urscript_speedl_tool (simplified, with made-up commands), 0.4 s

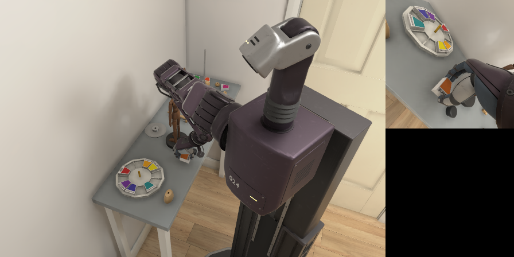R -32 992 874, 6 99 13, -97 2 25, 40, tips 12 10 105, 20 61 105, 5 63 106, -8 34 55, -18 33 50. Base. Camera 1042, 0 69 72, 100 0 0

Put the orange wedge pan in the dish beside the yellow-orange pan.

speedl(in_tool([0.085, 0.107, -0.083, 0.00, 0.09, -0.94]), a=5)
rq_move(184)
set_thumb([0.001, 0.036, -0.008])
set_index([-0.001, -0.022, -0.004])
set_middle([0.000, -0.019, -0.006])
set_ring([0.000, 0.002, -0.007])
set_little([0.001, 0.002, -0.007])
set_base([0.000, 0.000, 0.000])
